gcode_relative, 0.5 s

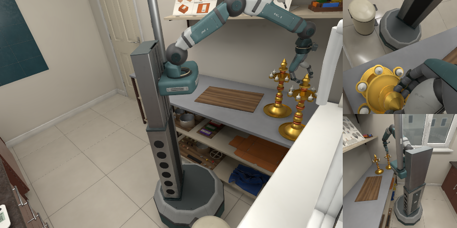R 696 26 352, 59 -13 -80, -78 17 -60, 32, tips 15 24 124, 21 71 125, 4 70 125. Base. Camera 244 -1036 865, -21 82 -53, 98 15 -15

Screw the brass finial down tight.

G91 G1 X1.0 Y2.0 Z-0.2 A0.0 B0.2 C-30.8 S13.5
M100 (thumb) 3.1 27.0 -10.9
M100 (index) -0.7 -19.1 -6.6
M100 (middle) -0.3 -10.7 -4.0
